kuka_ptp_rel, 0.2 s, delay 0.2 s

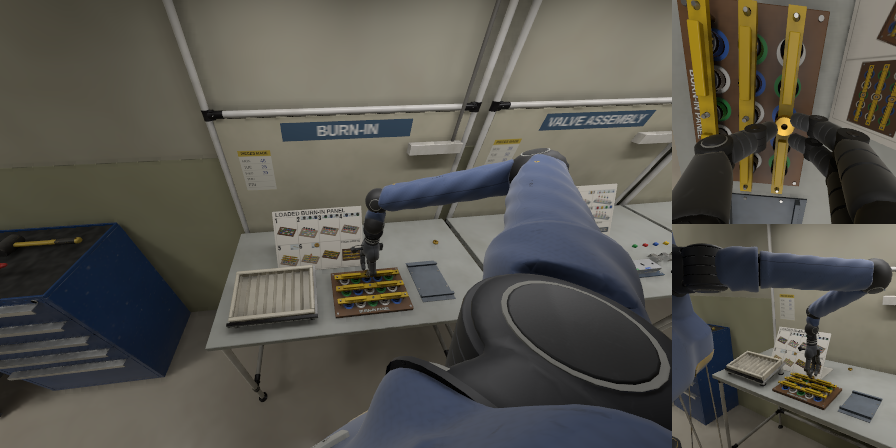R joints 80 76 -107 110 -66 -11 150, 559 -554 85, -1 0 -100, 89 -46 -1, 14, tips 0 -20 176, 15 17 177, -15 17 177. Torso joints 922. Base. Camera 124 -61 887, 62 -45 -64, -59 -81 0

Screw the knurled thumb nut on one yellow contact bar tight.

PTP_REL {A1 1.50, A2 0.21, A3 -1.98, A4 -0.01, A5 1.11, A6 0.42, A7 -20.73}
GRIP(18.2)
SET_thumb({thumb_x 0.0, thumb_y -0.8, thumb_z 1.0})
SET_index({index_x 0.0, index_y 0.6, index_z 1.1})
